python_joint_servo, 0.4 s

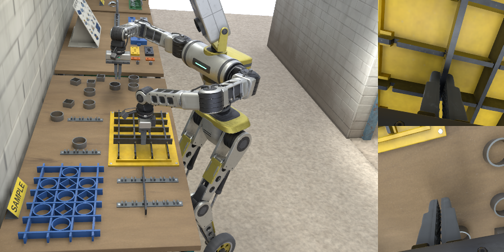R joints 86 84 -74 125 -83 100 -19, 325 -345 151, 0 0 -100, 87 -49 0, 4. L joints 97 22 -108 98 -85 74 44, 430 57 47, 0 0 -100, -49 -87 0, 6. Torso joints 399. Base. Camera 1223 1248 975, -56 -65 -51, -79 61 10
right.servo_j([1.508, 1.470, -1.289, 2.181, -1.450, 1.753, -0.336])
right.gripper.move(0.004)
left.servo_j([1.698, 0.390, -1.885, 1.702, -1.485, 1.289, 0.769])
left.gripper.move(0.006)
torso.move(0.399)
base.move(0.000, 0.000, 0.000)

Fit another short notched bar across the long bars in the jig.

right.gripper.move(0.007)
left.servo_j([1.664, 0.382, -1.904, 1.690, -1.518, 1.261, 0.772])
left.gripper.move(0.000)
